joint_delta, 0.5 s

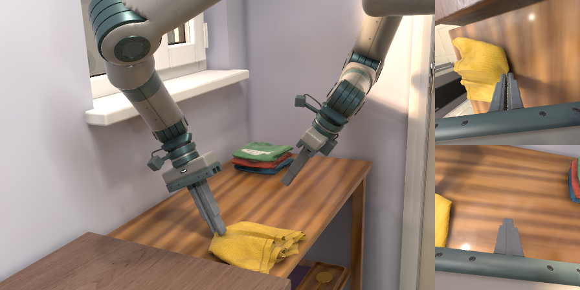R joints 26 28 -99 122 -13 -95 97, 342 -76 855, 56 0 -83, 0 -100 0, 0. L joints 64 25 -118 83 -87 62 -32, 414 159 808, -43 0 -90, 90 0 -43, 3. Torso joints 942. Base. Camera -99 1024 1285, 48 -83 -27, -87 -49 -5

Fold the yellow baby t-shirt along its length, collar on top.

L512495499501455477528503 B500500500
